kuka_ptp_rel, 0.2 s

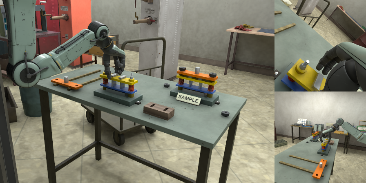R joints -25 -11 130 12 -80 -19, 415 224 124, 6 2 -100, 69 72 6, 54, tips 19 19 149, 30 93 150, 8 92 150, -13 49 74. Torso joints 708. Base. Camera 219 -998 507, 24 90 -36, 97 -24 4

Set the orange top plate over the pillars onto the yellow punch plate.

GRIP(52.3)
SET_thumb({thumb_x -0.1, thumb_y 1.4, thumb_z 0.0})
SET_index({index_x 0.2, index_y -4.8, index_z -0.1})
SET_ring({ring_x 0.0, ring_y -0.2, ring_z 2.4})
